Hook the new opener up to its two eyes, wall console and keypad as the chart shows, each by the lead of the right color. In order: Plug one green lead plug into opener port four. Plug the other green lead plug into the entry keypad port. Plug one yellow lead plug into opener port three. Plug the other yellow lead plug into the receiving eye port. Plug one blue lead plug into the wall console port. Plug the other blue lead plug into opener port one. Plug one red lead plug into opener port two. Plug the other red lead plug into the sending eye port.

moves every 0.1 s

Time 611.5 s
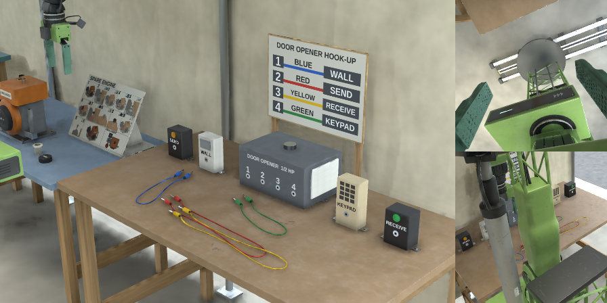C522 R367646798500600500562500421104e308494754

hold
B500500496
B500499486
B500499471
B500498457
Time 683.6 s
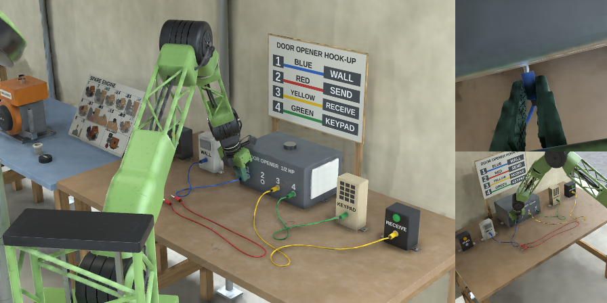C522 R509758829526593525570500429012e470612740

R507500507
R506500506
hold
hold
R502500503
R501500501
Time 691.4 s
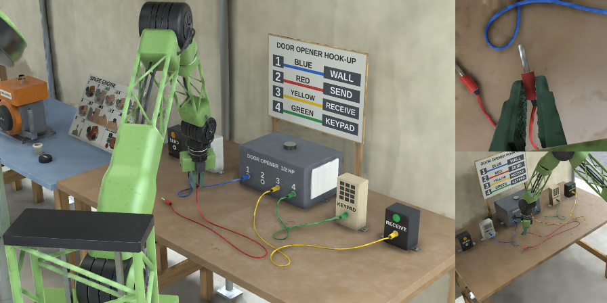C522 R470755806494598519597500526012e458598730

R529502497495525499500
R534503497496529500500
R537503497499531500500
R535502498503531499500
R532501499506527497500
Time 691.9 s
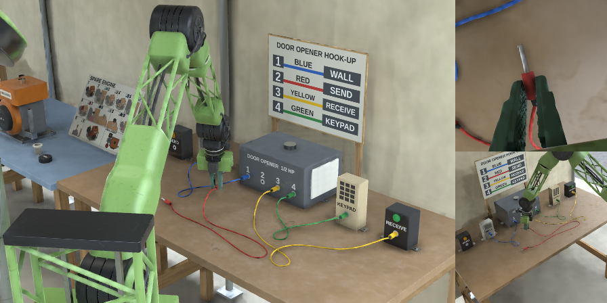C522 R488756805504599516597500474012e466600730

R529502500507523497500
R527502501506520497500
R525501502506516496500
R521501502505514496500
R520501503505513496500
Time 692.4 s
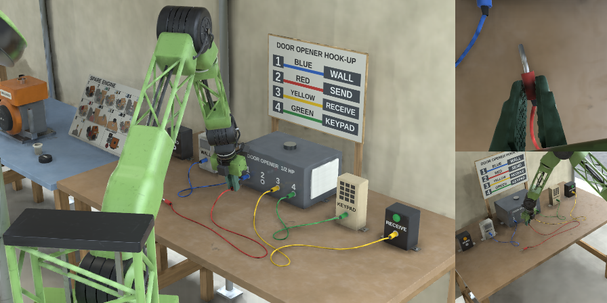C522 R502757806516596523582500443012e470601729

R524501504505512496500
R526501506505512496500
R526502508503510497500
R522503511
R515502510501501499500
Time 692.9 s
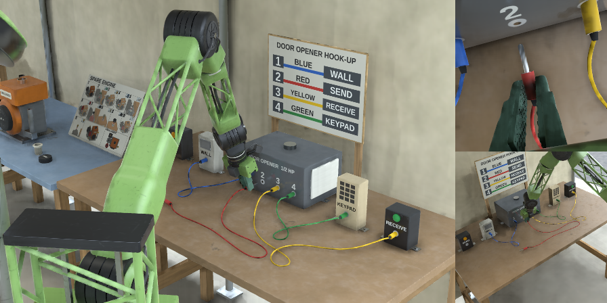C522 R513758809526593526571500429012e475605732

R507500506
hold
hold
hold
R500500500
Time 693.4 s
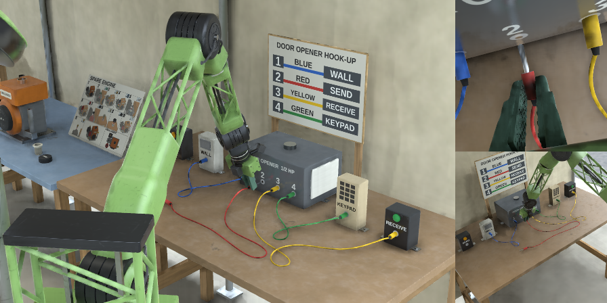C522 R516758811526593526571500429012e476605732

R502500502
R503500503
R504500503
R504500504
R504500504
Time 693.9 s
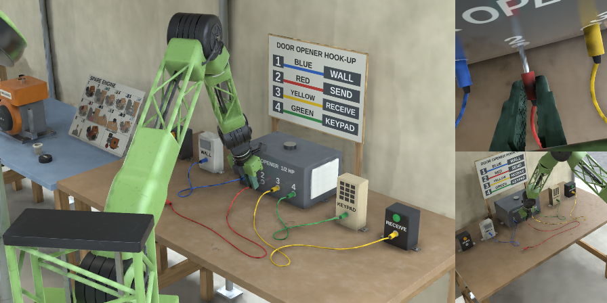C522 R518758813526593526571500429012e477606732

R504500504
R505500505
R505500505
R504500504
R504500504
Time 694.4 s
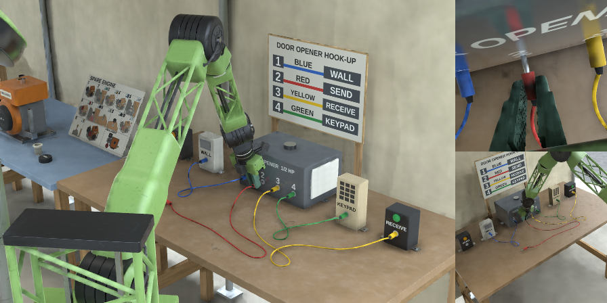C522 R520758815526593526571500429012e478607733

R505500505
R505500505
R505500505
R506501506
R507501507
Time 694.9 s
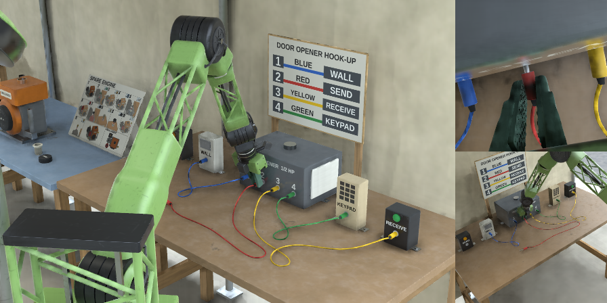C522 R521758817526593526571500429012e479609734

R506501507
R506501506
R505501506
hold
hold
R503501503
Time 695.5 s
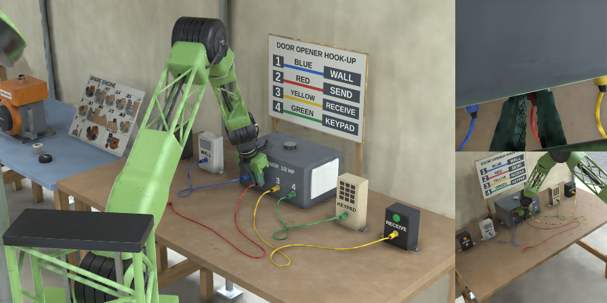C522 R523758818526593526571500429012e479609734

R501501502
R500501500
R499501499
hold
hold
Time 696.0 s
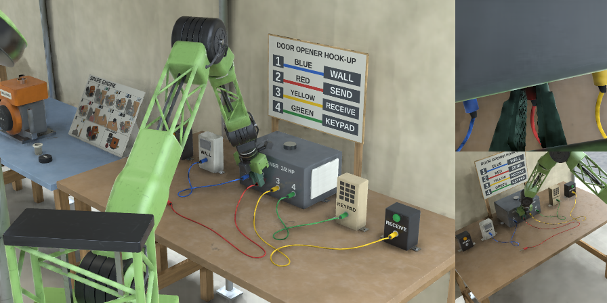C522 R523758818526593527571500430012e479609734

hold
R500500500500500500500
hold
hold
hold
R500500500500500500512
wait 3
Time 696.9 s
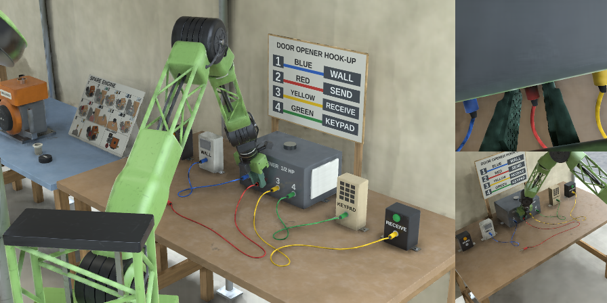C522 R523758818526593527571500430024e479609734

R497497498
R492488493499500500500
R485481488499497500500
R476481483498491502500
R470485480497486503500
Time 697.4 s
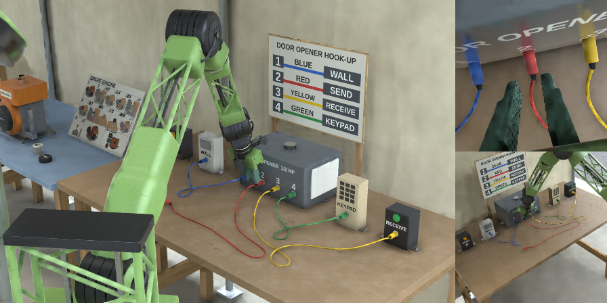C522 R516752813524593527575500434024e475602729

R468489483496483503500
R468494486496481502500
R469499488496481502500
R468499489496480502500
R468498491497479502500
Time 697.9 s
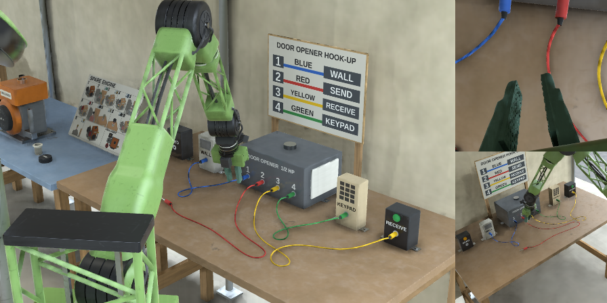C522 R501749806513596527591499459024e470595724

R468499491497478502500
R468499491498477501500
R468499492499476501500
R469498492501477500500
R471499493502479500500
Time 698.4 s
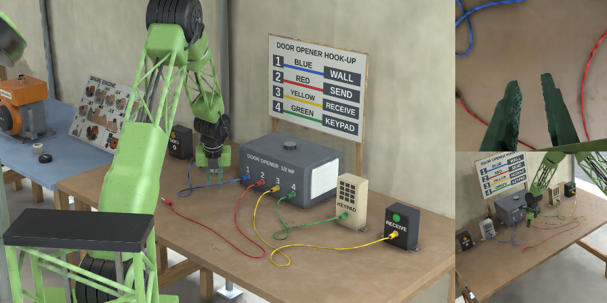C522 R483748800499596527600500504024e464592721

R470499493502480501500
R470499494502480501500
R471499493503481501500
R469498493504481502500
R466498492504481502500
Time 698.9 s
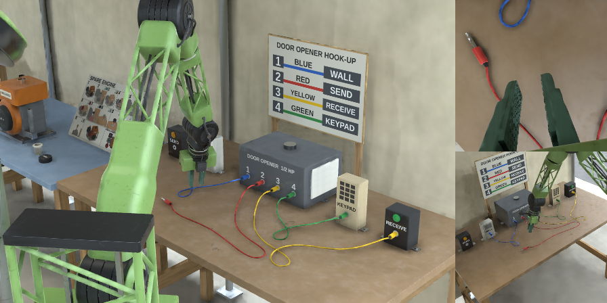C522 R467748796488595529592500539024e459589719

R464498492504482502500
R467499492503485502500
R473499493502489502500
R483499495501494501500
hold
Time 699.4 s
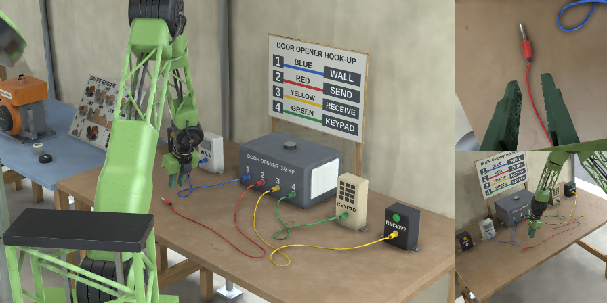C522 R452747792478593530581500559024e453587718

R500500500
hold
R499501501
R497507505
R494513509
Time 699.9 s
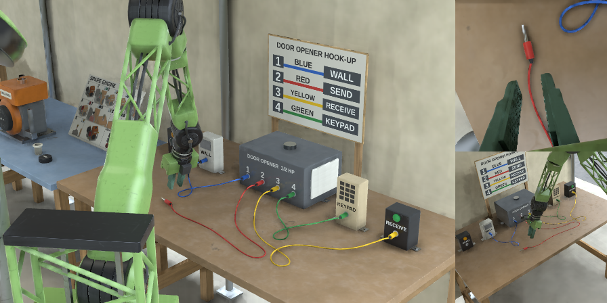C522 R451748793478593530580500559024e453588719

R490519514
R488522516500500501500
R489527515
R492527513
R494524508
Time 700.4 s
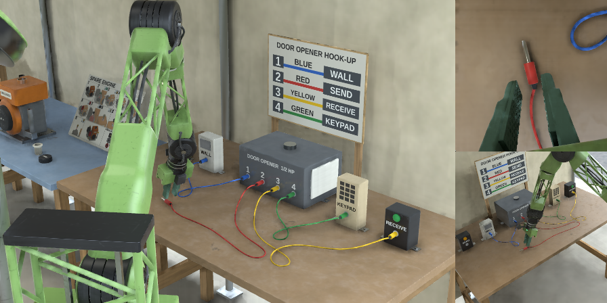C522 R445760800477593530580501560024e451598731

R496521505
R498515502
R499510501
R500505500
hold
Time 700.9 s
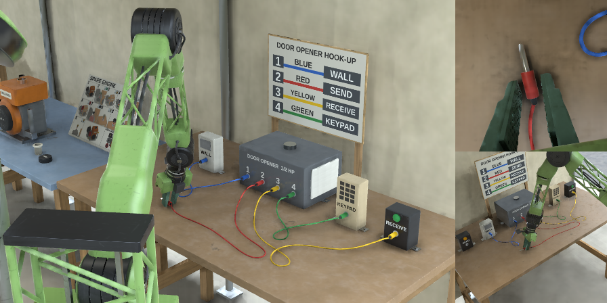C522 R444767801477593530580500559024e451603736

R500502501500500500476
hold
R499501500
hold
hold
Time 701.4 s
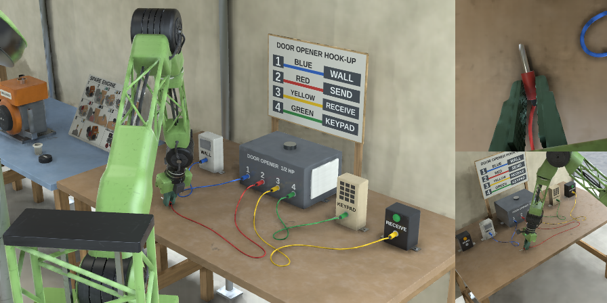C522 R444768802477593530580500559013e451603737

hold
hold
hold
R500487501
R499475504500501500500
R497472514500505500500
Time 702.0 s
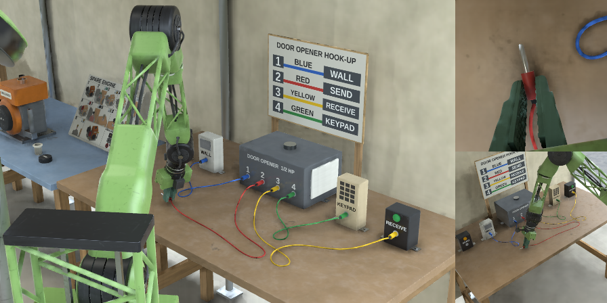C522 R444762802478593530581500559012e450600733

R496476527500510500500
R495481533500512500500
R494488533500513500500
R494497534500514500500
R494500533501514499500
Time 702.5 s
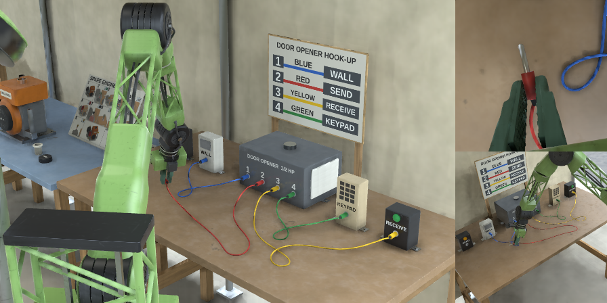C522 R441754818484593533591501540012e444599734

R495500529501514500500
R495500526500513500500
R497501525500513500500
R497501524500513500500
R496501522500512500500
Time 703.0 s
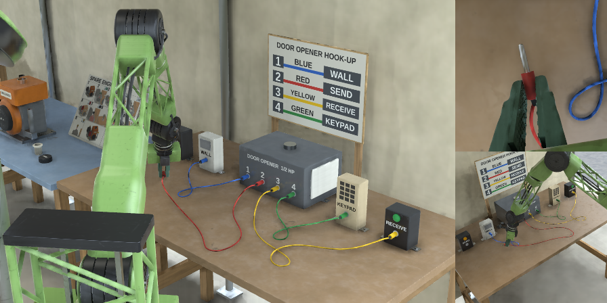C522 R438755833493593536599501517012e438604739

R496500522501512500500
R497501522501512500500
R497502521500513500500
R496501522500513500500
R496501525500514499500
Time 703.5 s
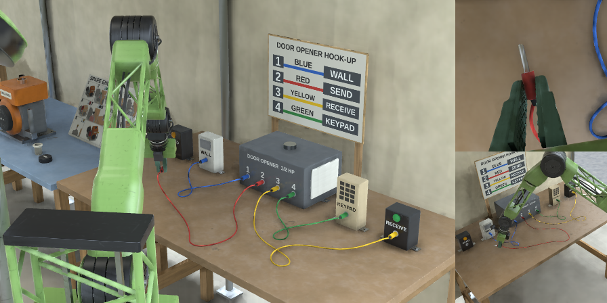C522 R436755844501593537600501495012e433610744

R497502527500516499500
R495502529500517500500
R494501534501519500500
R493502541501522500500
R492503547500524500500
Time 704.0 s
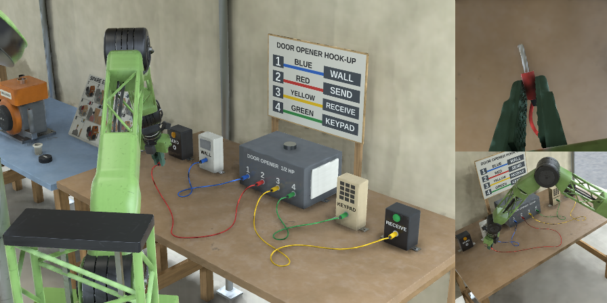C522 R433756862514593534592500462012e427621753

R492503553500525500500
R494504555501524499500
R499504553501519499500
R505503545501513500500
R511504532501506500500
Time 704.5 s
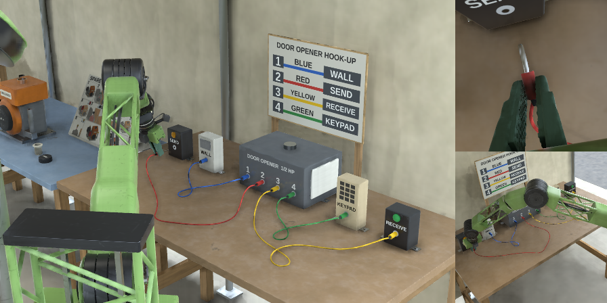C522 R431758889526593526571500430012e421648769

R511503518
R506501508
hold
hold
hold
hold
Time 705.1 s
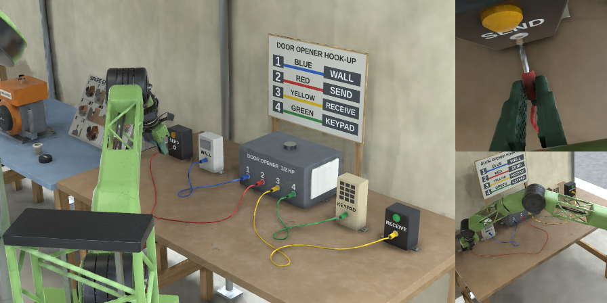C522 R434759894526593526571500429012e422654771

R501499501
R503499502
R504500503
R504500504
R504500504
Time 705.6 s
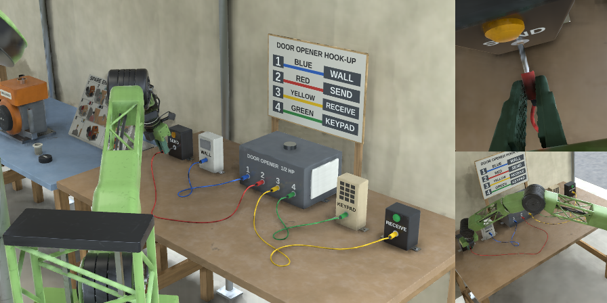C522 R435758895526593526571500429012e423655772

R505500504
R505500504
R504501505
R504500504
R504500505
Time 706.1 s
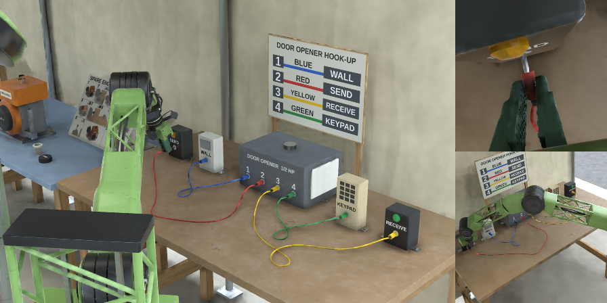C522 R437758897526593526570500429012e424657773

R505500505
R505500506
R505500505
R505500506
R506500507
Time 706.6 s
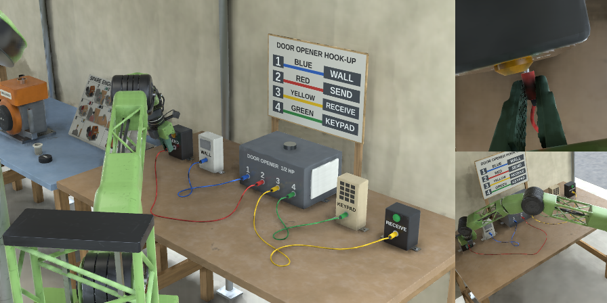C522 R439758898526593525570500429012e426660774

R506501508
R506500507
R505500506
hold
hold
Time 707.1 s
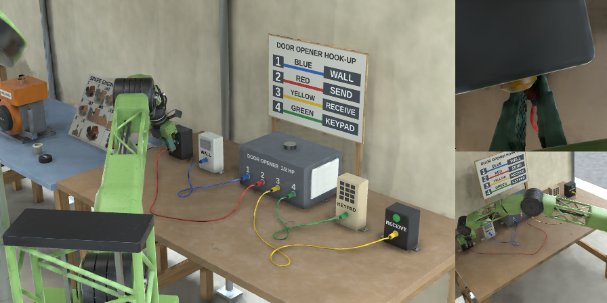C522 R441758900526593525570500429012e427662775

R501500503
R500500501
R499500500
R499500499
hold
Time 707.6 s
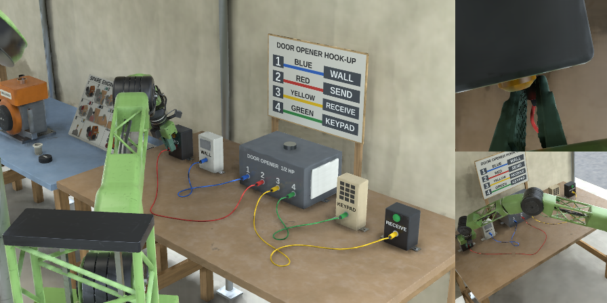C522 R441758900526593526571500429012e427661774

R499500499
hold
hold
R500500500500500500500
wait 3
R499500500500500500512
hold
hold
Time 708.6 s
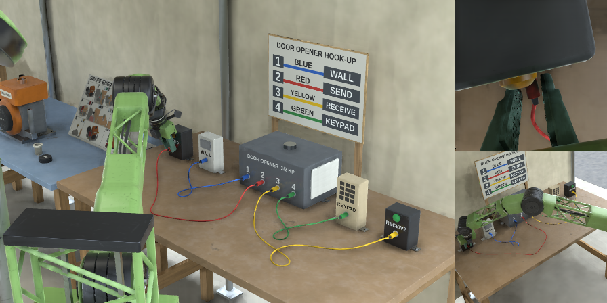C522 R440758900526593527571500429025e426661774

hold
R498496498
R493487493
R486475487499500501500
R479464480498500502500
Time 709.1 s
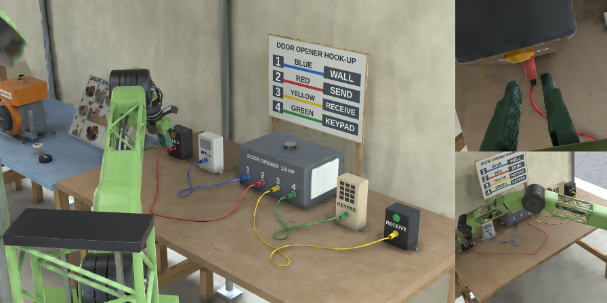C522 R436751896525593526571500430024e425655772

R475459475496500503540
R473456473496500504540
R474461475496500504540
R479468479496500503540
R486479486497500502540
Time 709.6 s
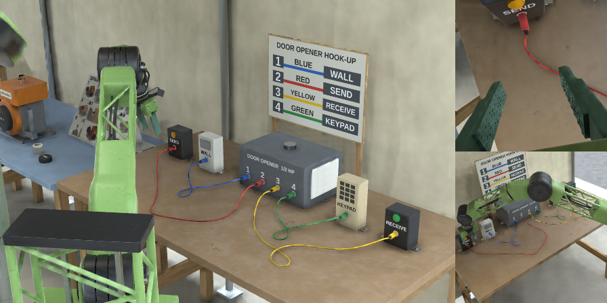C522 R424731883520596520571500430072e419635762

R494491493499501501540
hold
hold
hold
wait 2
R500500501
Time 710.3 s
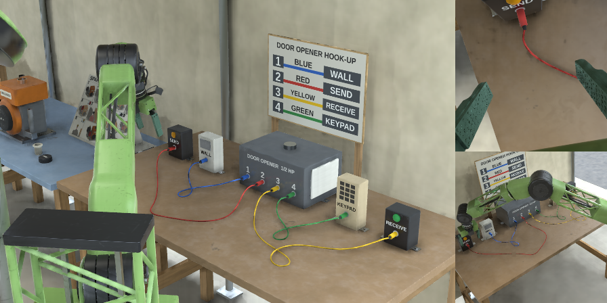C522 R423730882520596520570500429104e419633760

hold
hold
hold
hold
hold
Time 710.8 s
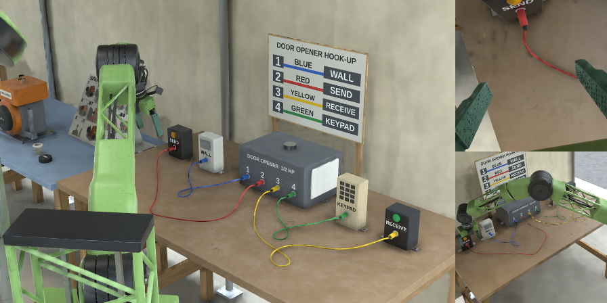C522 R423730883520596520570500429104e419633760

hold
hold
hold
hold
hold
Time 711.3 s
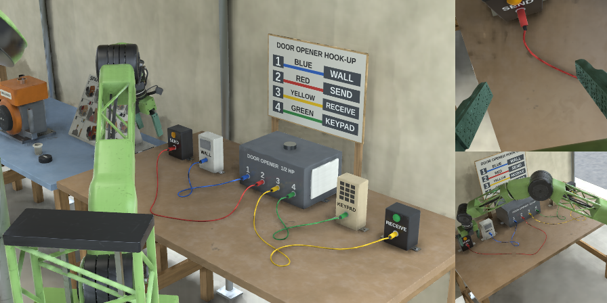C522 R423730883520596520570500429104e419633760

done
